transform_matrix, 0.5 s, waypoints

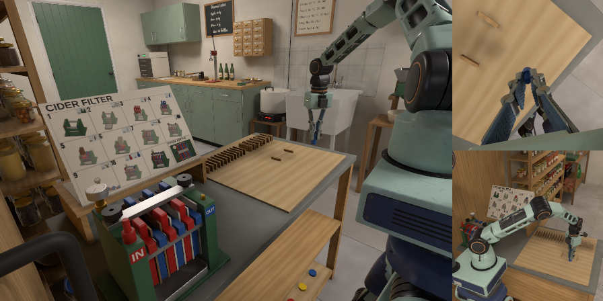R 424 -419 136, 0 -1 -100, -65 -76 0, 11. Base. Camera 23 571 486, 63 -67 -38, -74 -67 -4
matrix: 0.762 -0.647 0.005 0.424 -0.647 -0.762 -0.010 -0.419 0.010 0.005 -1.000 0.136; gripper: 0.011
base: 0.000 0.000 0.000

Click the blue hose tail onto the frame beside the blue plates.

matrix: 0.937 -0.348 0.000 0.412 -0.348 -0.937 -0.001 -0.244 0.001 0.001 -1.000 0.183; gripper: 0.000
